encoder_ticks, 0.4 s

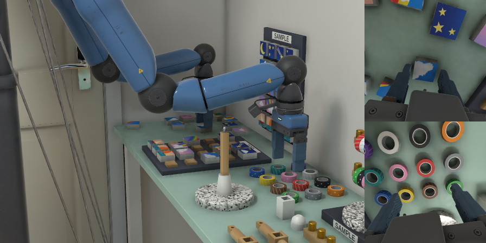R joints 17 23 82 0 -105 -17, 549 -362 77, 0 0 -100, 0 -100 0, 94. L joints -2 17 83 0 -100 6, 541 201 34, 0 0 -100, 8 -100 0, 52. Torso joints 709. Base. Camera -149 -1628 568, 31 91 -26, 95 -32 -1
2245,2308,2985,2048,851,1851,94,2026,2243,2993,2047,905,2121,52,709,0,0,2048

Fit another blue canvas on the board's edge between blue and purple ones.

2245,2308,2985,2048,851,1851,94,2026,2243,2958,2047,942,2121,56,709,0,0,2048
